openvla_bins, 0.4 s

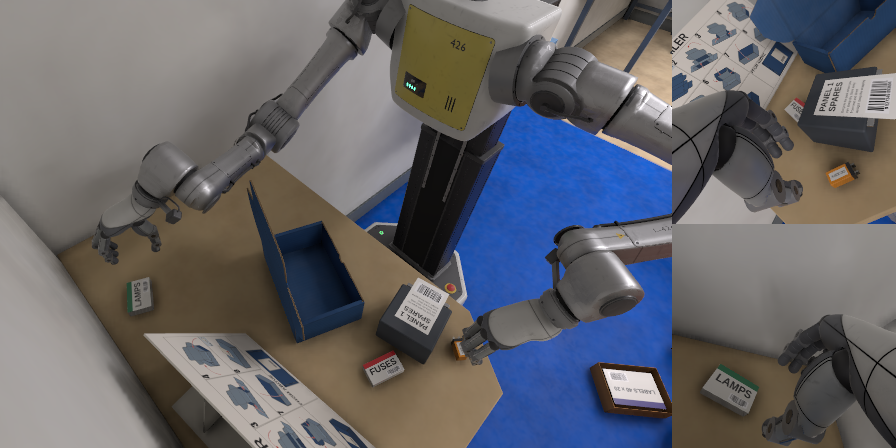R -430 60 824, -12 65 75, -94 18 -30, 64, tips 12 11 134, 25 91 135, 6 91 135, -12 92 131. L 280 223 722, -4 63 77, 98 -13 16, 36, tips 14 -25 134, 25 -77 135, 6 -77 135, -12 -77 131. Base. Camera 814, 4 -64 -77

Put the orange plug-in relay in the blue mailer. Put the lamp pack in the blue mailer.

130 127 127 128 128 128 159 128 128 128 128 128 128 128 128 128 128 128 128 129 128 128 128 128 128 88 128 128 128 128 128 128 128 128 128 128 128 128 135 118 133
